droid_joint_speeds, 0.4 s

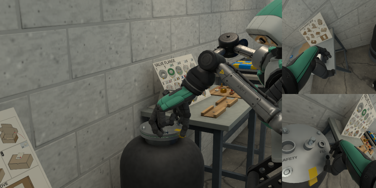R joints 117 40 -125 117 -114 89 -46, 470 -203 38, -1 -1 -100, 55 -83 0, 13, tips 17 27 106, 17 67 108, 7 44 74, -10 40 66, -22 39 59. L joints 136 114 -96 137 82 -91 31, 339 399 232, 0 -1 -100, -99 -17 1, 44, tips 15 -17 125, 24 -76 125, 6 -77 125, -10 -40 66, -22 -39 60. Torso joints 248. Base. Camera 113 1223 567, 34 -90 -26, -94 -35 -3

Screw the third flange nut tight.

[-0.03, 0.84, 0.01, 0.39, -0.73, -1.03, -1.84, 0.86, 0.000, 0.000, 0.000, 0.000, 0.000, 0.000, 0.000, 0.000, 0.000, 0.000, 0.000, 0.000, 0.000, 0.000, 0.000, 0.03, -0.01, 0.00, -0.01, 0.01, -0.02, 0.00, 0.54, 0.000, 0.000, 0.000, 0.000, 0.000, 0.000, 0.000, 0.000, 0.000, 0.000, 0.000, 0.000, 0.000, 0.000, 0.000, -0.006, 0.000, 0.000, 0.000]
